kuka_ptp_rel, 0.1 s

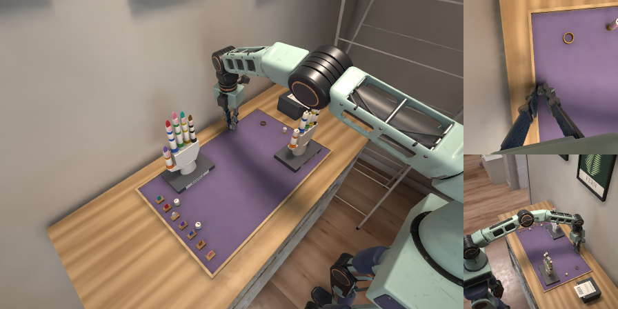R joints -4 74 -26 41 20 65 67, 723 -87 43, 3 -12 -99, -98 -21 0, 15. Torso joints 441. Base. Camera 219 416 658, 47 -47 -75, -71 -71 0

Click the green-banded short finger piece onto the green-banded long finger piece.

PTP_REL {A1 -0.42, A2 -1.93, A3 -0.16, A4 2.41, A5 -0.11, A6 -0.26, A7 -0.06}
GRIP(0.0)
